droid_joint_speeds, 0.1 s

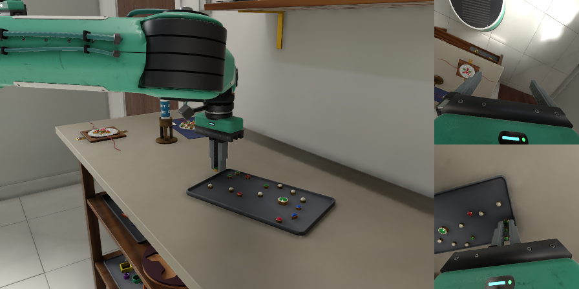R joints 91 65 -102 104 -93 79 -143, 553 -397 846, 0 0 -100, -3 100 0, 11. L joints 151 72 -129 119 114 -100 43, 426 389 1113, 0 0 -100, 0 100 0, 110. Torso joints 573. Base. Camera -57 -948 1174, 70 64 -32, 67 -74 0

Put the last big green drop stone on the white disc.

[0.05, -0.42, -0.02, 0.13, -0.03, 0.03, 0.67, 0.92, 0.02, -0.01, 0.02, -0.02, 0.03, -0.03, 0.00, 0.00, -0.015, 0.000, 0.000, 0.00]
